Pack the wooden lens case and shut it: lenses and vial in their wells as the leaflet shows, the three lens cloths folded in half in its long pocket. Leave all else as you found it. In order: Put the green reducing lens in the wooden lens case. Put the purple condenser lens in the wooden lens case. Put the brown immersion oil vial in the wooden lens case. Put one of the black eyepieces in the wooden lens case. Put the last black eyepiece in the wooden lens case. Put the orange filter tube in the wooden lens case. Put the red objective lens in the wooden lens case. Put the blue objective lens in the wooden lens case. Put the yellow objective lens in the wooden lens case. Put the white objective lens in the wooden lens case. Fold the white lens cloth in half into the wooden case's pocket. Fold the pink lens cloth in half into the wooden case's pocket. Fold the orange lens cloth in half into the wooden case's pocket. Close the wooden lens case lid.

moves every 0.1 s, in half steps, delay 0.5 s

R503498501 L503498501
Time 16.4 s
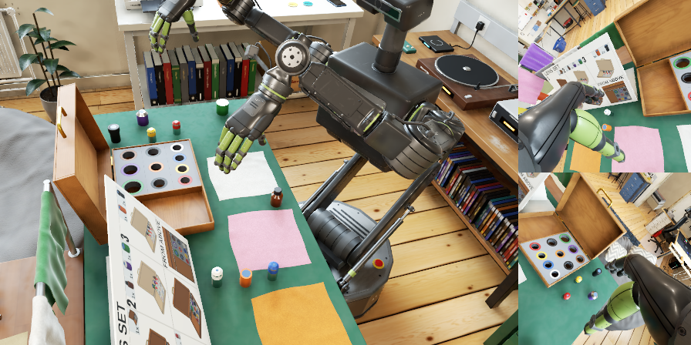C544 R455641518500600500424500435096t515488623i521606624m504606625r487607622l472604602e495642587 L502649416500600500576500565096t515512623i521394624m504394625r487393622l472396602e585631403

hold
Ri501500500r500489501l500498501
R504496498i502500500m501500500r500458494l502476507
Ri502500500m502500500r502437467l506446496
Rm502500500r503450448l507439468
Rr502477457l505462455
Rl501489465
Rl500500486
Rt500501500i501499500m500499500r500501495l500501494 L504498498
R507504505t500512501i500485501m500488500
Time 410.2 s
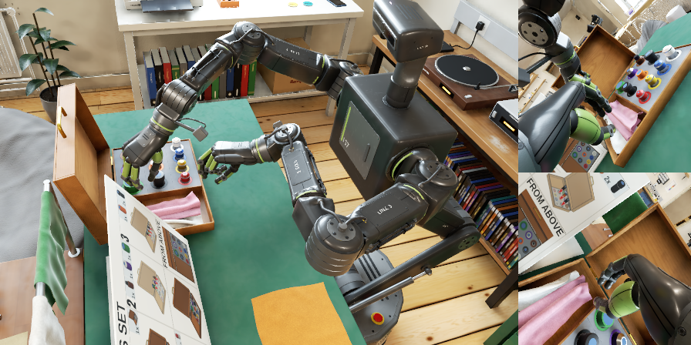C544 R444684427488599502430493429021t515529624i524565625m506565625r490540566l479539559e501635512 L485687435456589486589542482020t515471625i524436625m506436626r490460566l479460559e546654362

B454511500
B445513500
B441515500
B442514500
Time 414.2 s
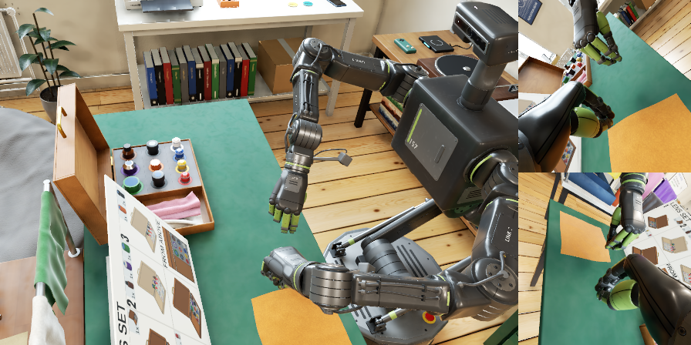C544 R534697404495599489476488404000t515542624i524551625m506552625r490541561l479540554e548643507 L524699366484598507533512406000t515458624i524449626m507449625r490459561l479459555e607661351

R520510445496490500500 L498502505498500501500
R520510445
R520512445e519536444
R519512451500500500500e520542450
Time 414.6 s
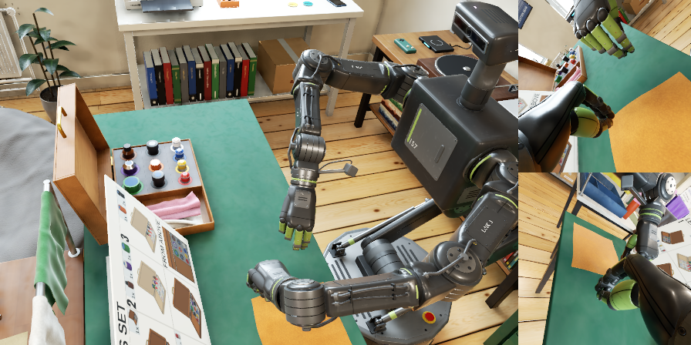C544 R540700394497599487489486402000t515542624i524551625m506552625r490541561l479540554e548649498 L519706365486599507529511405000t515458624i524449626m507449625r490459561l479459555e601663357

R515512462e519534455
R510510476e514518472
R506512490e507514484
R504510498
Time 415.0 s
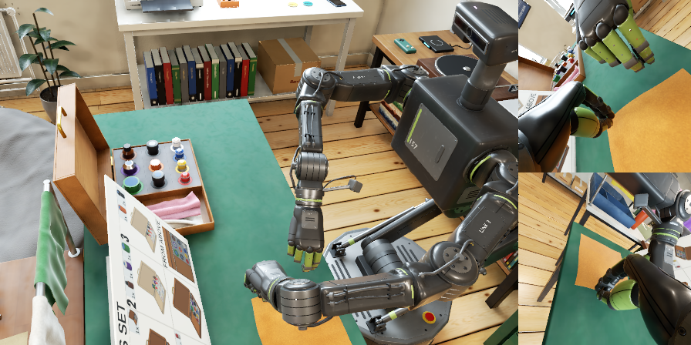C544 R544702381498599485495485401000t515542624i524551625m506552625r490541561l479540554e552655486 L519707365486599506528510405000t515458624i524449626m507449625r490459561l479459555e600664357

hold
hold
hold
hold
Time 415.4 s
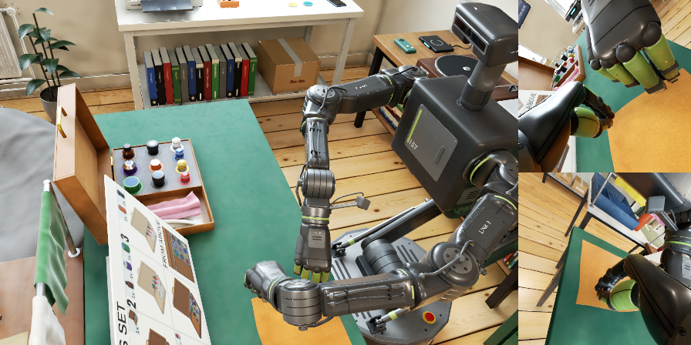C544 R546706374499599485495485401000t515542624i524551625m506552625r490541561l479540554e555660480 L519707365486599506529510405000t515458624i524449626m507449625r490459561l479459555e600664357

hold
R500496504 L502498504
R498496505
hold
L502496504
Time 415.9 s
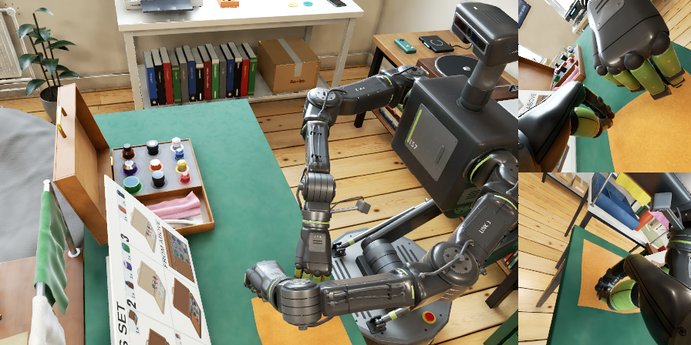C544 R547707373499599485495485401000t515542624i524551625m506552625r490541561l479540554e555661480 L519707365486599506529510405000t515458624i524449626m507449625r490459561l479459555e600664357

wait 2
R501500502 L503500501
R501504502 L503502501
R499508503 L503508501
R497512504 L504512500
R497514504 L504516500
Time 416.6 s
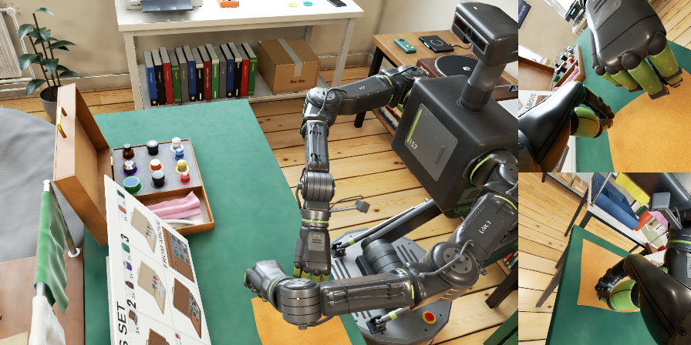C544 R546707374499599485495485401000t515542624i524551625m506552625r490541561l479540554e554661480 L519707366486599506529510405000t515458624i524449626m507449625r490459561l479459555e600664357

R499514503 L504514500
R499510503 L505510502
R499506503 L504504503
Rt501506498i499495499m500498499l500500501 L504504503t501493498i499503499m499503499l500501501
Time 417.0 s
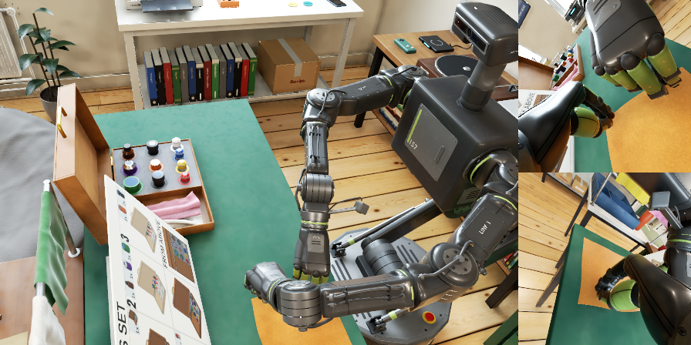C544 R546709374499599485495485401000t515542624i524551625m506552625r490541561l479540554e554662480 L519709365486599506529510405000t515458624i524449626m507449625r490459561l479459555e601665357

Rt501511496i498493498m499495498r499501499l500500499 Lt502488496i498506498m499506498r500499499l500500499
Rt501513495i498491497m499494497r499501498l500501498 Lt502486495i498507497m499507497r500499498l500500498
Rr500501497 Lt502486495r500499497
Rl500501498 Ll500499498
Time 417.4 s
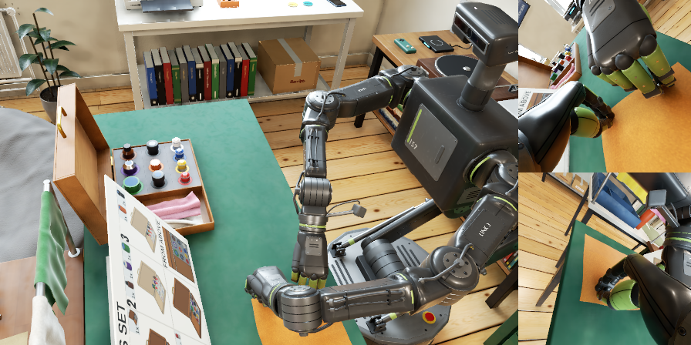C544 R545711374499599485495485401000t515543624i524551625m506552625r490541561l479540554e554664480 L520712365485599506529510405000t515458624i524449626m507449625r490459561l479459555e601666357

Rr500501498 Lt502486495r500499498
Rr500501498l500500499 Lr500499498l500499498
Rl500500499
hold
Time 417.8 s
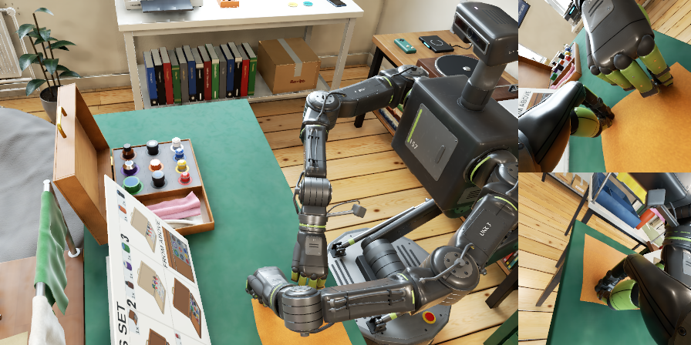C544 R545711374499599485495485401000t515543624i524549625m506550624r490542559l478541553e555664480 L520712365485599506529510405000t514457624i523451625m506450625r490458559l478459553e601666357

L500502504
hold
hold
hold
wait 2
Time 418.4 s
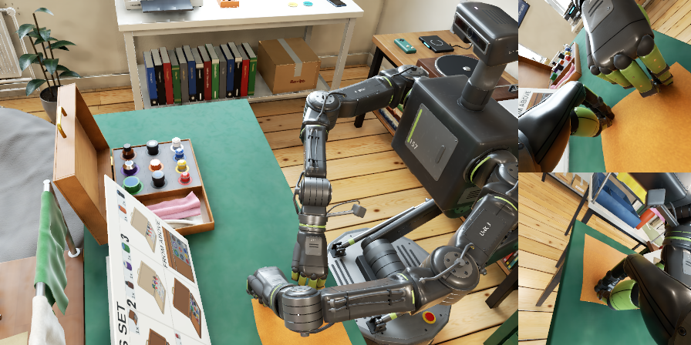C544 R545711374499599485495485401000t515543624i524549625m506550624r490543556l478542551e555664480 L520712365485599506529510405000t514457624i523451625m506450625r490457556l478458551e601666357

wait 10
R498504508 L499502510e496494502
R497502515 L498500517
R494502526 L495500528
R492500534 L492500534
R490500540 L492500539
R490500540 L491500542
R490500540 L492500539
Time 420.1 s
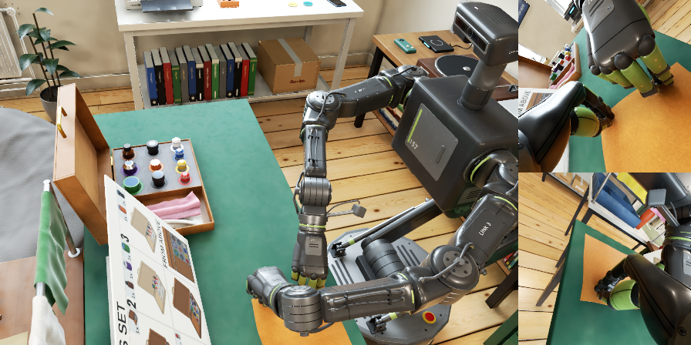C544 R545711374499599485495485401000t515545623i524549625m506550624r490543556l478542551e554664481 L519712365486599506529510405000t514457624i523451625m506450625r490457556l478458551e601665357

R490500540 L492500539
R490500540e488494532 L490500540
R489500538 L491500542
R490500540 L491500542
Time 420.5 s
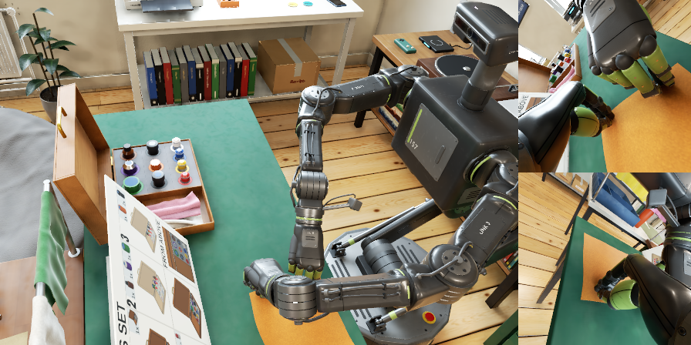C544 R543711381499599485495484401000t515545623i524550626m505551624r490543556l478542551e550664488 L517712372486599506529510405000t514457624i523451625m506450625r490457556l478458551e601666357

R490500540 L490500540
R490500540 L490500540e491496512
R491500537 L490500540
R491500537 L490500540
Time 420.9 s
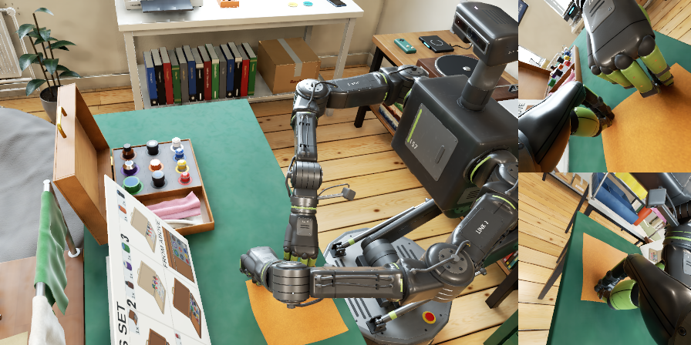C544 R541711388498599485495484401000t515545623i524550626m505551624r490543556l478542551e548662496 L515712379486599506529510405000t514457624i523451625m506450625r490457556l478458551e599666359

R490500540 L492500539
R490500540 L492500539
R491500537 L490500540
R491500537 L490500540
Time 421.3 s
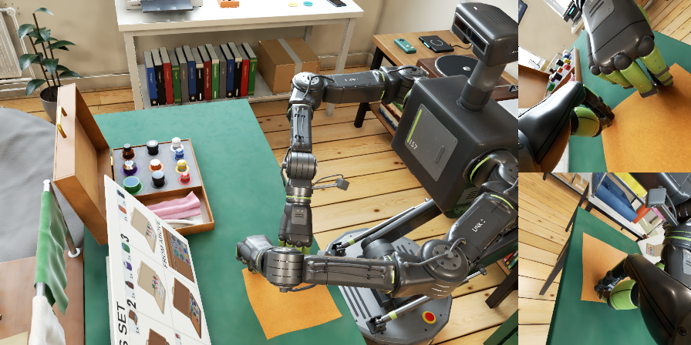C544 R538711396498599485495485401000t515545623i524550626m505551624r490543556l478542551e546663504 L513712387486599506529510405000t515457624i523451625m506450625r490457556l478458551e597665361

R489500538e498496533 L490500540
R490500540 L490500540
R490500540 L492500539
R490500540 L492500539e487498518
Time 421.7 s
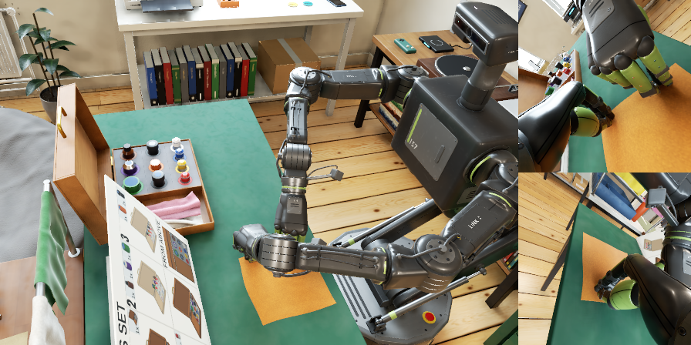C544 R536711404499599485495485401000t515545623i524550626m505551624r490543556l478542551e545663511 L511712395486599506529510405000t515457624i523451625m506450625r490457556l478458551e595666364

R489500538 L492500539e486494519
R489500538 L490500540
R491500537 L491500537
R491500533 L492500534
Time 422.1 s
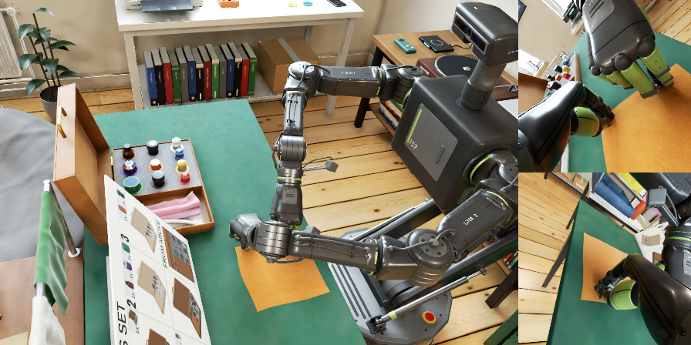C544 R534711412498599485495485401000t515545623i524550626m505551624r490543556l478542551e545663519 L508712403486599506529510405000t515457624i523451625m506450625r490457556l478458551e592666367

R494500526 L492500527
R495500519 L495500521
R498500513 L498500513
R499500507
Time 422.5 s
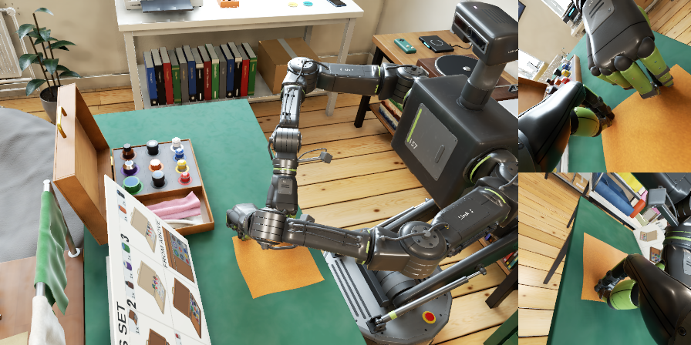C544 R532711420499599485495485401000t515546623i524550626m505551625r490543556l478542551e545663526 L506712410486599506529510405000t515457624i523451625m506450625r490457556l478458551e589665371

hold
L501500502
hold
hold
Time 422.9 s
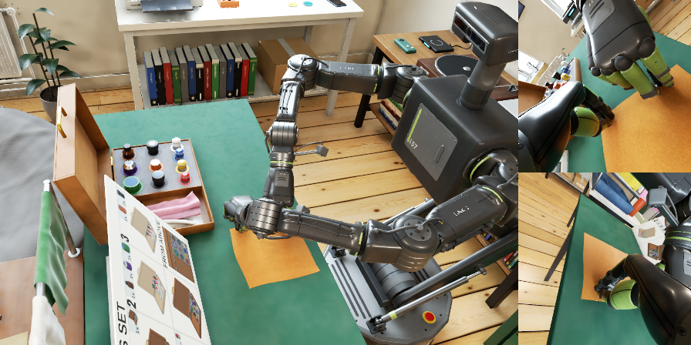C544 R530711424499599485495485401000t515546623i524550626m505551625r490543556l478542551e545664530 L505712415486599506529510405000t515457624i523451625m506450625r490457556l478458551e588665374

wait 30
L502492499
L504480495
L507466484500500500500
L515462473501500497500
L524472461
L529486454501500497500t501490496i499505498m500505497
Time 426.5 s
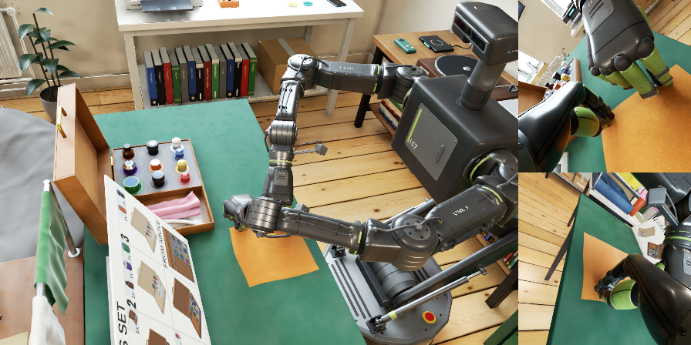C544 R530711425499599485495485401000t515546623i524550626m505551625r490543556l478542551e545664530 L504712416486599506529510405000t515456624i523450625m506450625r490457556l478458551e588665374

L531494449501500497500t501496499i499502499m500502499r500499499e525494463
L532496450t501499499i500501500m499500500r500501502l501501502
L532494450501500497500i500501500r500502504l501501503
L535496451r500502504l501501504
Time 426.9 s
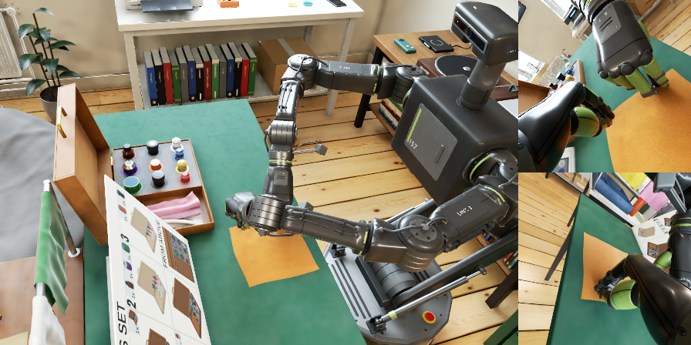C544 R530711425499599485495485401000t515546623i524550626m505551625r490543556l478542551e545664530 L507706411487599507529510405000t515456624i524450625m506450625r490457556l478458551e590662370

L536496453501502497500t501496499i499502499m500502499r500501503
L539498458501502497500r500500501
Re499504498 L548500471501500497500e538498465
L555502483501500497500e545496461
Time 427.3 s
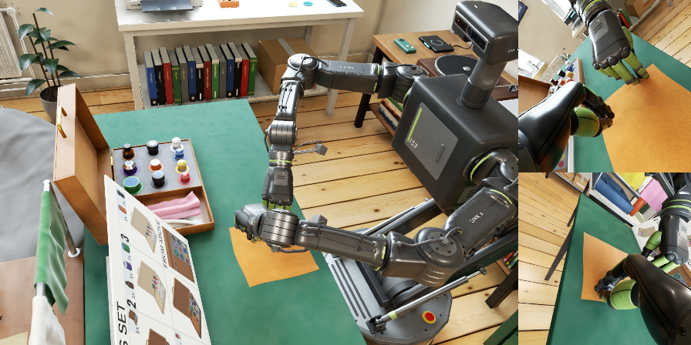C544 R530711425499599485495485401000t515546623i524550626m505551625r490543556l478542551e545664530 L514705400489599507529510405000t515458624i524449626m506449625r490458558l478459552e596662362

L560502492501500497500
L559502495501500497500
L559506495500500496500
L555510497
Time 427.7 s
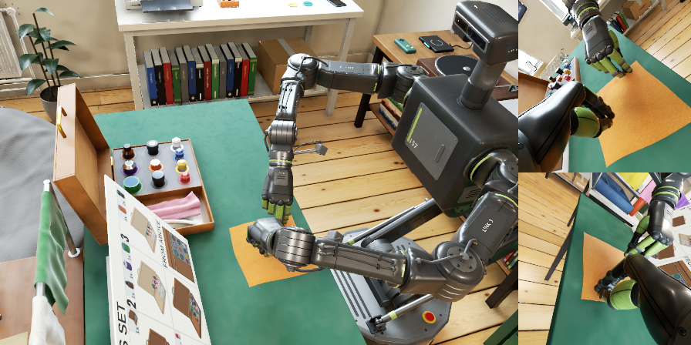C544 R530711425499599485495485401000t515546623i524550626m505551625r490543556l478542551e545664530 L522705391490599508529510405000t515458624i524449625m506450625r490459561l479460555e604662354

L537518498501500497500
L520526498
L507526501501502497500
L504518503
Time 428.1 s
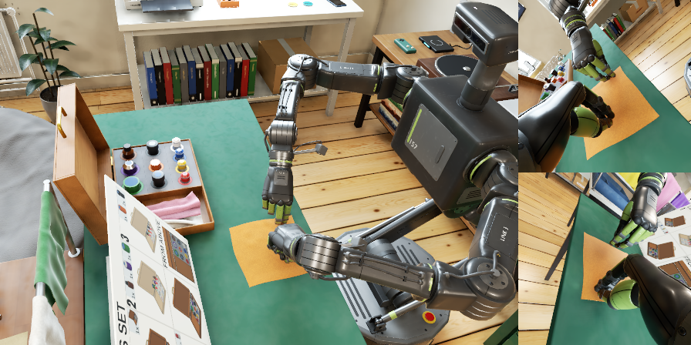C544 R530711425499599485495485401000t515546623i524550626m505551625r490543556l478542551e545664530 L535706389492599508529510405000t515457624i524449625m506450625r490459561l479460555e615662346

L502508504
hold
Lt501491497i499505498m500505498
Lt502486495i498508497m500507496r500499498l500500499
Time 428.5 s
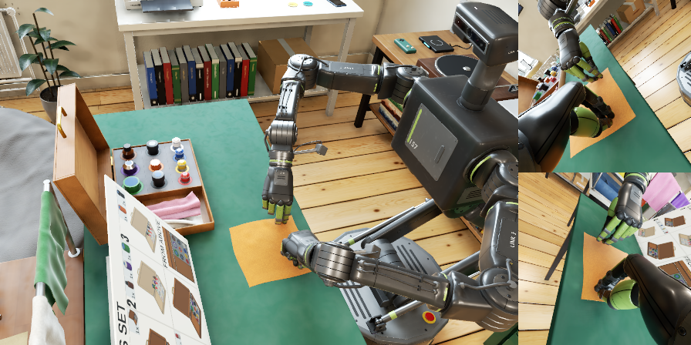C544 R530711425499599485495485401000t515546623i524550626m505551625r490543556l478542551e545664530 L540711389494599508529510405000t515457624i524449625m506450625r490459561l479460555e619665344

Lr500499497l500499498
R506500503 L505500504
R512500505 L511500508r500499497l500499498
R521500509 L519500510l500500498e512494493
R527500512 L526500511l500500498
R532500512 L532500512
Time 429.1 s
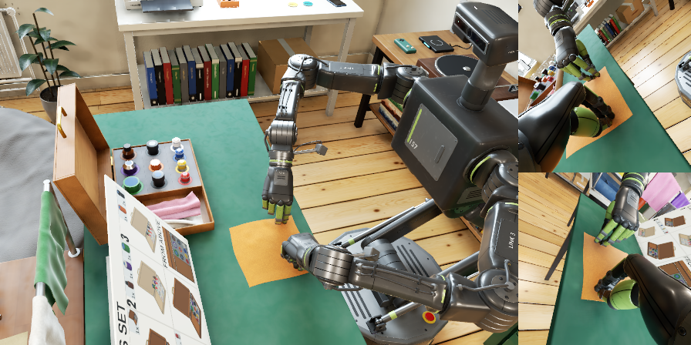C544 R530711425499599485495485401000t515546623i524550626m505551625r490543556l478542551e545664530 L541712389494599509528510405000t515456624i524451625m506451625r490458559l478459554e619665344

R532500512 L532500512
R533498514e502490515 L530500513
R533498514e502490512 L530500513
R529500511e502492508 L526500511
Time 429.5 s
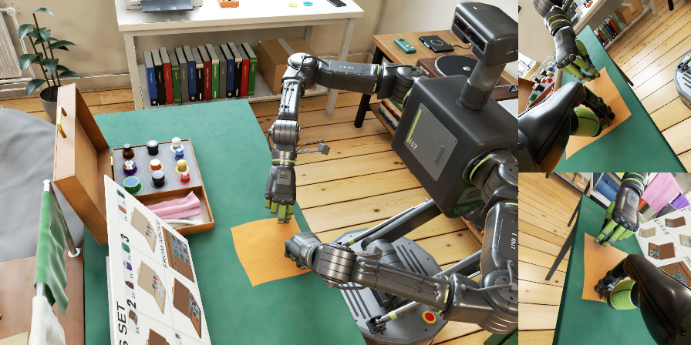C544 R533711426499599485495485401000t514546623i524550626m505551625r490543556l478542551e546663532 L544712390494599509528510405000t515456624i524451625m506450625r490457556l478459551e622665342

R523500508 L523500508
R516498507 L517500506
R510498506 L512500505
R506500503
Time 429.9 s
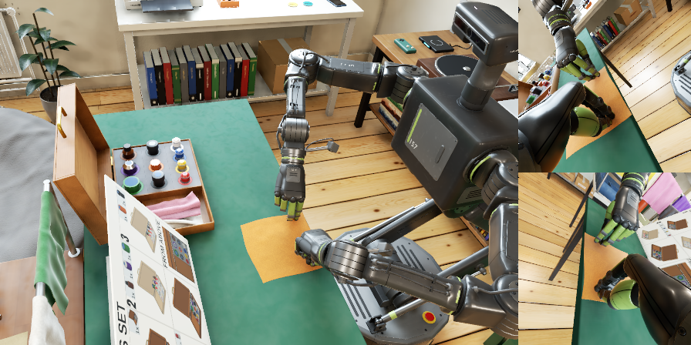C544 R539711429498599485495485401000t515546623i524550626m505551625r490543556l478542551e546662535 L550712392494599508528510405000t515456624i524451625m506450625r490457556l478459551e627664340

hold
hold
hold
R503490501 L502492504
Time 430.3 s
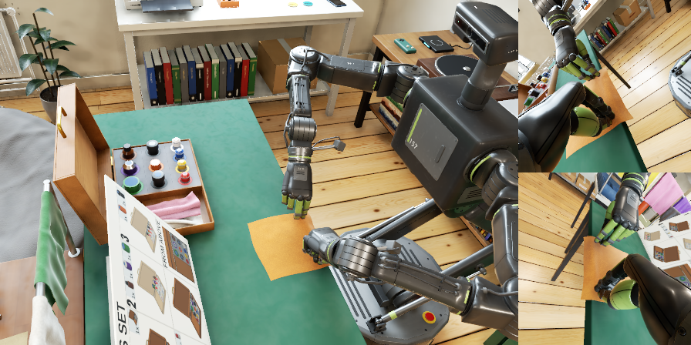C544 R543711430499599485495485401000t515546623i524550626m505551625r490543556l478542551e547661537 L553712394494599508528510405000t515456624i524451625m506450625r490457556l478459551e629664339

R500484500 L501484502
R489480497502500499500 L487480498
R476484493504500500500 L474482494502500499500
R463490486506500499500 L463490491501500497500
R456496483508500498500i497494497 L457496489501500497500
R456502483507500496500 L456502490501500497500t501490496i498505498m499505498
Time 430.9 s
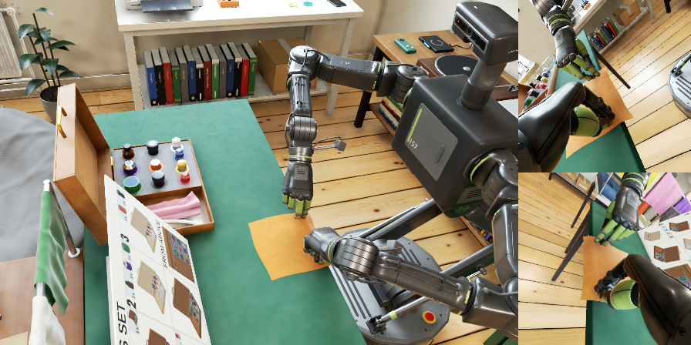C544 R543710430499599485495485401000t515546623i524549625m505551625r490543556l478542551e547660537 L554711394494599509528510405000t515456624i524451625m506450625r490457556l478459551e629664339

R463506486505498497500 L460506490501500497500l501500501e461498520
R477510492504500500500t502507497i499495498m500496498r499501499l500501499 L477510495r500500501
R493512499t501500500i500498499m501500500 L493510499t501493497i498504498m500504498r499500499l500499500
R501510502m501500500r500500501l501499501 L503510501t500498499i499501499m501501499r499500500l500500501
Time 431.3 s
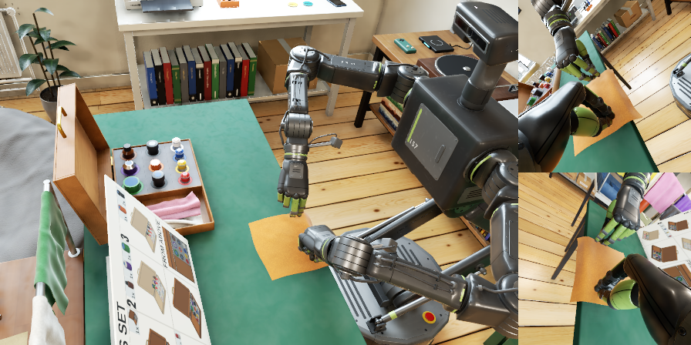C544 R537708428500599489495489401000t515546623i524549625m505551625r490543556l478542551e546660531 L548709392496599509528510405000t515456624i524451625m506450625r490457556l478459551e623664342

R504504503t500500499i500499500m500501500r500499503l501498503 L504506503t500498499m500501499r500501502l500501502
R506502503t500501499i499497499m499499499r500498504 L506502503t501497499i499502499m500502499r500501503
R510500506t500506498i498494498m499497499l501499503 L512500505t501492498i499505499m500504498r500501503l501501502
R518500508t502512496i497491497m500494497r500500501l501500500 L520500507t502487496i498508498m500507497r500500501l501500500
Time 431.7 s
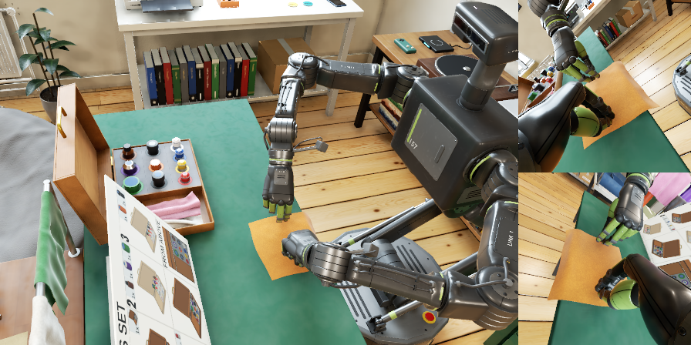C544 R530710425502600493495493400000t515545623i524550625m506551625r490543556l478542551e545661526 L541711390498599510528511405000t515456624i524450625m505450625r490457557l478459551e618664344

R526500511t502512496r500501498l500501499e501492511 L526500511t502487495i498508497r500499498l501499499
R531500510l500501498e501492511 L529500511t502487495l500499498
R529500511r500501497e502492512 L529500511
R530500513l500501499e502492512 L531500510r500499498
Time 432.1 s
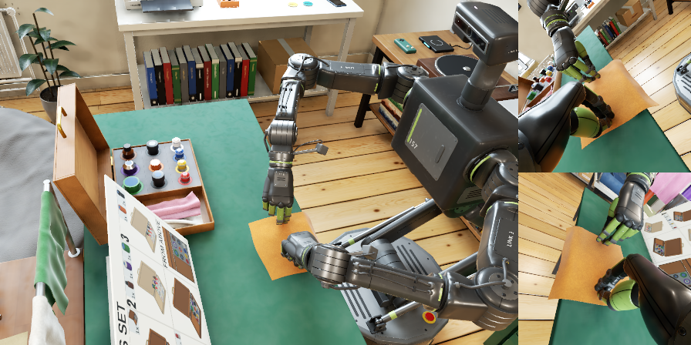C544 R531711426501600493495493400000t515544623i524551626m505552624r490542559l478540553e545662527 L541712390497599510528510405000t515457624i524449625m506450625r490458559l478459553e619665344

R532500512l500501499 L531500510l500500499
R528500510 L526500511
R521500509 L521500509
R516500507 L516500507
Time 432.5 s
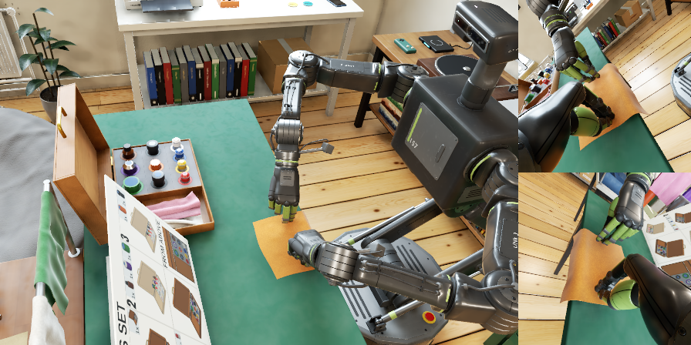C544 R536711427501600493495493400000t514545623i524549625m506551624r490542558l478541552e545660530 L546712392497599510529510405000t515456624i524450625m507450625r490457557l478459552e623665342

R512500505 L512500505
hold
hold
hold
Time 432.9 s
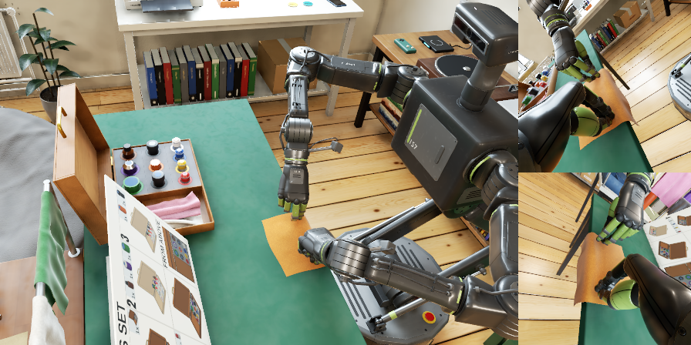C544 R541711429501600493495493400000t514545623i524549625m506551624r490543556l478542551e546659532 L552712394497599510529510405000t515456624i524450625m507450625r490457556l478459551e627665340

hold
hold
hold
hold
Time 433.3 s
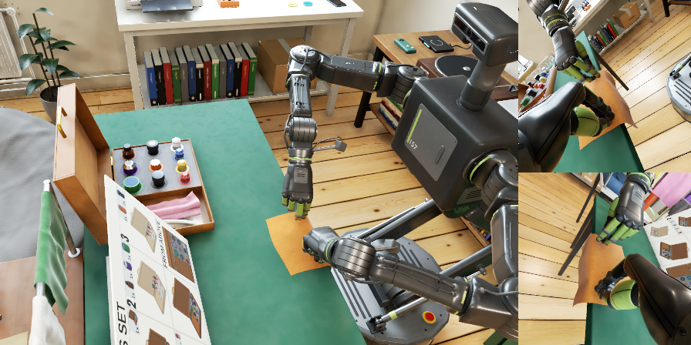C544 R543711430501600493495493400000t514545623i524549625m506551624r490543556l478542551e546659533 L554712394497599510529510405000t515455624i524450625m507450625r490457556l478459551e628665340

hold
hold
Le496508502
Le501530502
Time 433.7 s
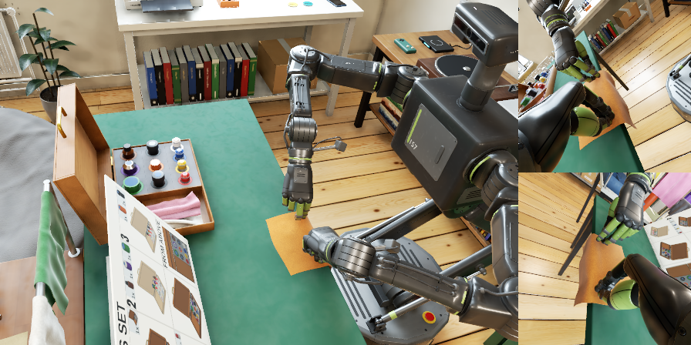C544 R543711430501600493495493400000t514545623i524549625m506551624r490543556l478542551e546659533 L554712394497599510529510405000t515455624i524450625m507450625r490457556l478459551e628665340

Le496540505
Le498544505
Le498548508
Le494546510
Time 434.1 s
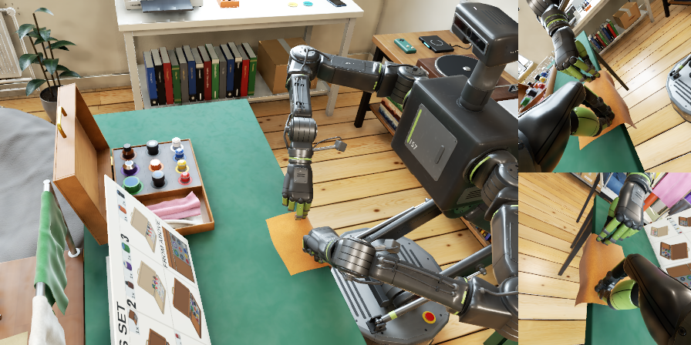C544 R543711430501600493495493400000t514545623i524549625m506551624r490543556l478542551e546658533 L554712394497599510529510405000t515455624i524450625m507450625r490457556l478459551e628665340

Le493548513
Le493550516
Le492550518
Le493552520
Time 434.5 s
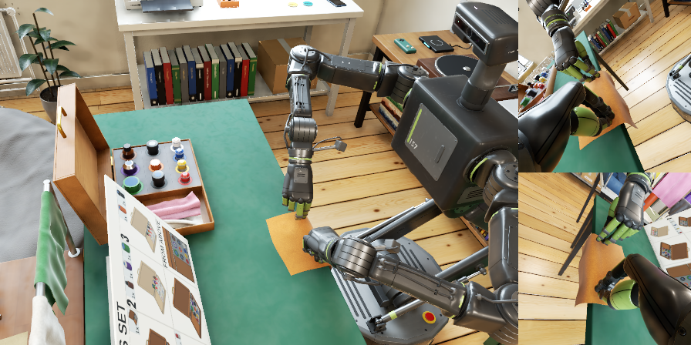C544 R543711430501600493495493400000t514545623i524549625m506551624r490543556l478542551e546658533 L554712394497599510528510405000t515455624i524450625m507450625r490457556l478459551e628674341

Le488552525
Le486552528
Le485552531
Le483552535
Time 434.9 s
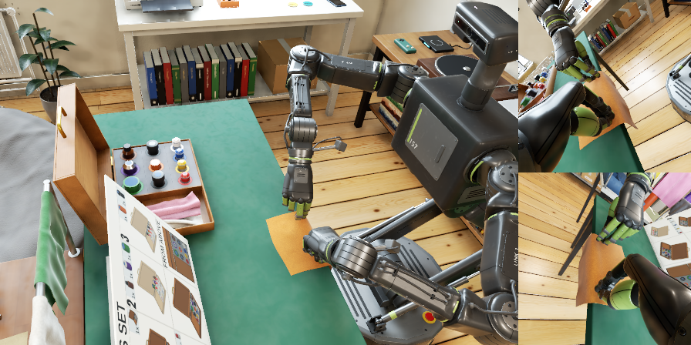C544 R543711430501600493495493400000t515545623i524549625m506551624r490543556l478542551e546658533 L554712394497599510528510405000t515455624i524450625m507450625r490457556l478459551e627684343

Le481550540
L501492502t501492496i498504498m499503497r500501501l500500501e483534532
L501482502t500507500i500491501m500490500r500502503l500500503e485510515
L501478502499500503500t500519501i501481501m501479501r500501505l501502507
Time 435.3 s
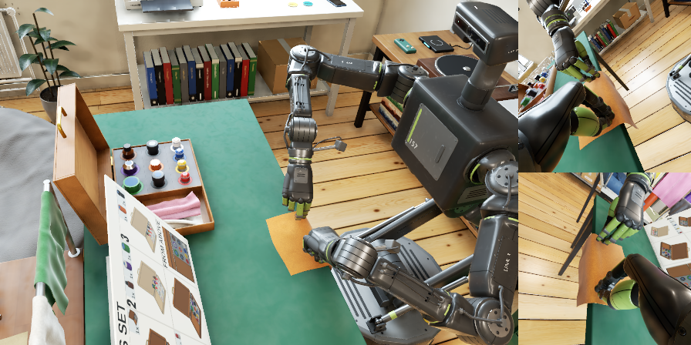C544 R543711430501600493495493400000t515545623i524549625m506551624r490543556l478542551e546658533 L554712394497599510528510405000t515455624i524450625m507450625r490457556l478459551e625695349

L503480501498502505500t500525501i500477500m501477501r500502508l501502504
L504482500500502512500t500521501m500483500l500501502
L505480502499504519500i499490499r500501504l500500502
L514482504498506522500m499497500r500500502
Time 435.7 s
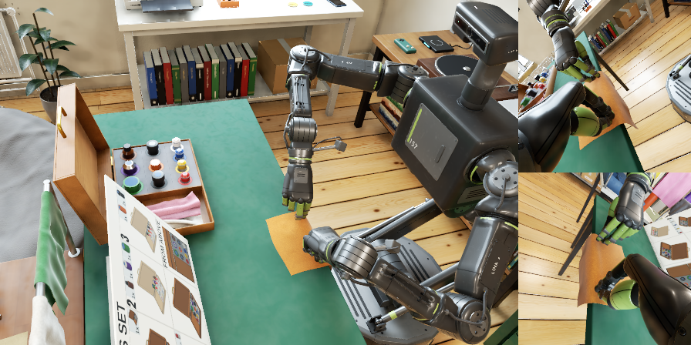C544 R543711430501600493495493400000t515545623i524549625m506551624r490543556l478542551e546658533 L554711394497599510528510405000t515456623i524449625m506450625r490457557l478459551e621702355

L521486505497506524500
L527492503497506524500l501500501
L530496504497506524500
L530500504497506524500
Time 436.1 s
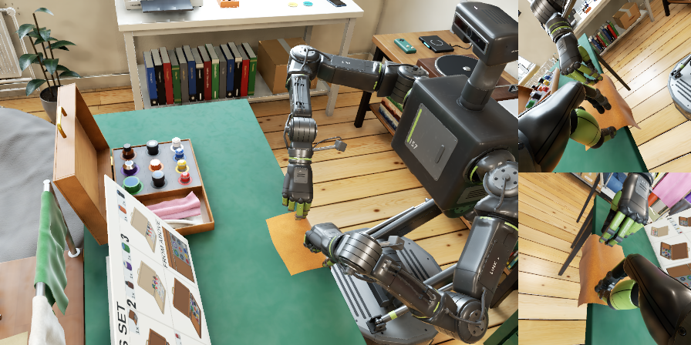C544 R543711430501600493495493400000t515545623i524549625m506551624r490543556l478542551e546658533 L554707394491599510527512404039t515480625i524426626m507425625r490460565l478460556e623702354

L528502505499506523500l500500501
L527502503499506523500
L529500502497506524500
L530500504497506524500
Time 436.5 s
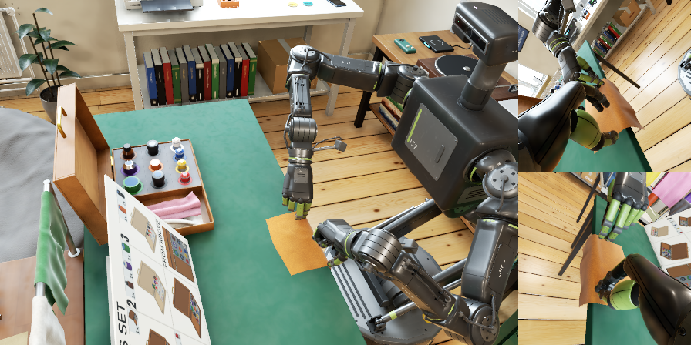C544 R543711430501600493495493400000t514546623i524549625m506551624r490543556l478542551e546658533 L558705395474596508520514403044t515483625i524423625m506424626r490460566l479460559e631705351

L528502505497506524500
L528504505499506523500
L528504505500506525500
L527508503498504526500
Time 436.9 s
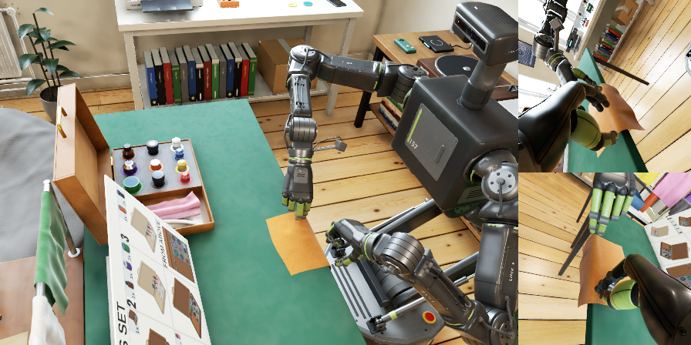C544 R543711430501600493495493400000t514546623i524549625m506551624r490543556l478542551e546658533 L563705395457590508513515402044t515483625i524423625m506424626r490460566l479461559e642708350

L526512502497504524500
L521516500497506524500
L516520500497506524500
L511524499497506524500
